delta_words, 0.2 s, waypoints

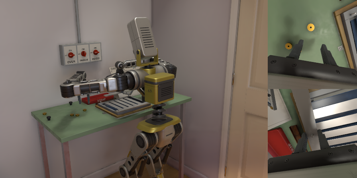R -120 549 1918, 0 100 0, 60 0 -80, 31. L -372 563 1701, 0 98 19, 100 0 0, 52. Base. Camera 652, -1 27 96, 100 3 0

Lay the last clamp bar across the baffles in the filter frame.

R left 30 up 2 near 26 ccw 1 tipleft 1 close 31 L left 57 near 1 tipaway 2 ccw 9 B500500500
